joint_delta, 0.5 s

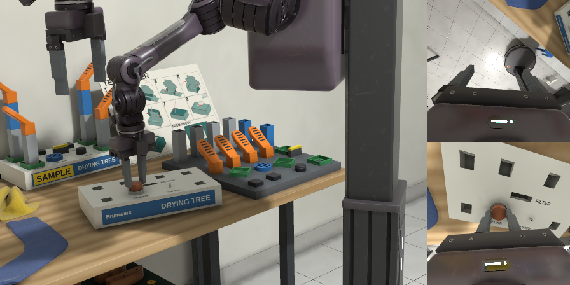R joints 80 16 -109 76 -67 -5 -2, 496 -64 92, 0 0 -100, -47 -88 0, 33. L joints 14 135 -5 126 -69 42 126, 335 388 433, 0 0 -100, 0 -100 0, 110. Torso joints 829. Base. Camera -279 1340 616, 36 -90 -26, -93 -36 -4

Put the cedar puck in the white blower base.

R492497496492508497495494 B500500500
